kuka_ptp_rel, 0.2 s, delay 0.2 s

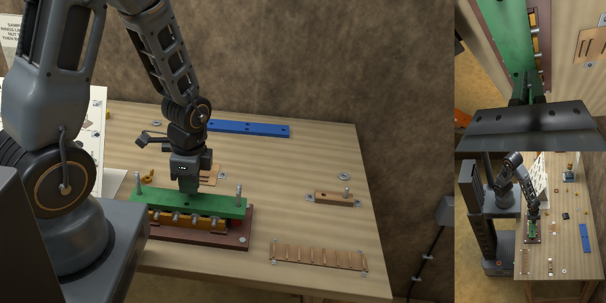R joints 36 16 143 -1 20 55, 279 -163 947, 0 0 -100, 100 0 0, 9. Torso joints 584. Base. Camera -349 -308 1522, 80 9 -60, 13 -99 3

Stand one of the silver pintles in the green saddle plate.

PTP_REL {A1 0.00, A2 0.05, A3 -0.01, A4 0.00, A5 -0.06, A6 0.00}
GRIP(23.7)
